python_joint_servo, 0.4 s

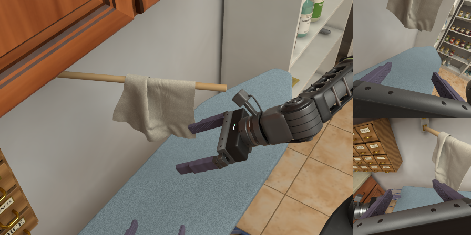R joints -16 29 62 90 99 -69 67, 485 188 1286, 79 30 -53, 36 -93 0, 110. L joints 87 28 61 96 30 72 73, 504 304 1079, 38 -86 -33, -91 -42 5, 110. Torso joints 539. Camera 136 682 1996, 43 -56 -71, -82 -57 -4
right.servo_j([-0.276, 0.507, 1.083, 1.576, 1.724, -1.202, 1.176])
right.gripper.move(0.110)
left.servo_j([1.515, 0.483, 1.070, 1.682, 0.529, 1.258, 1.272])
left.gripper.move(0.110)
torso.move(0.539)

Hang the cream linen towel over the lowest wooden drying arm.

finish()
